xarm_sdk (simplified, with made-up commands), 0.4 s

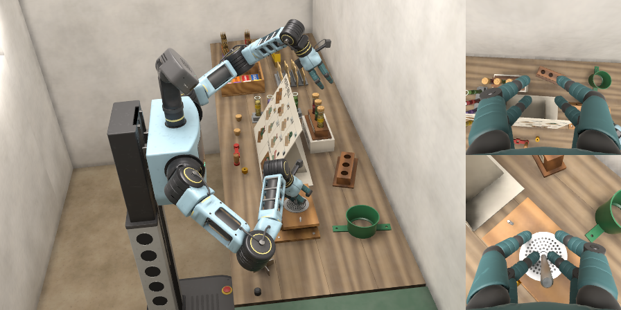R 435 -37 902, 37 35 -86, 72 -70 3, 34, tips 19 -25 131, 19 25 131, -19 13 129, -19 -13 129. L 569 227 1203, 50 2 -87, 5 -100 0, 39, tips 19 27 131, 19 -28 131, -19 -27 131, -19 27 131. Base. Camera 211 -1458 2175, 1 80 -60, 99 -7 -8
right.set_servo_cartesian([434.8, -37.0, 901.8, 178.3, -30.7, 46.5])
right.set_gripper_position(257)
right.move_thumb(18.6, -24.9, 130.9)
right.move_index(18.6, 25.1, 131.0)
right.move_middle(-18.6, 13.5, 129.2)
right.move_ring(-18.6, -13.1, 129.1)
left.set_servo_cartesian([569.2, 227.5, 1203.2, -179.9, -30.0, 2.5])
left.set_gripper_position(294)
left.move_thumb(18.6, 27.2, 131.1)
left.move_index(18.6, -27.6, 131.4)
left.move_middle(-18.6, -26.8, 131.3)
left.move_ring(-18.6, 26.8, 131.3)
base.move(0.0, 0.0, 0.0)

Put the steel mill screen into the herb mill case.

right.set_servo_cartesian([435.1, -37.7, 925.4, 178.3, -30.7, 46.5])
right.set_gripper_position(227)
right.move_thumb(18.6, -22.9, 130.9)
right.move_index(18.6, 23.1, 131.0)
right.move_middle(-18.6, 13.4, 129.2)
right.move_ring(-18.6, -14.1, 129.1)
left.set_servo_cartesian([569.2, 227.6, 1203.1, -179.9, -30.0, 2.5])
left.move_thumb(18.6, 27.1, 130.6)
left.move_index(18.6, -28.0, 131.3)
base.move(-0.2, -0.3, 0.0)
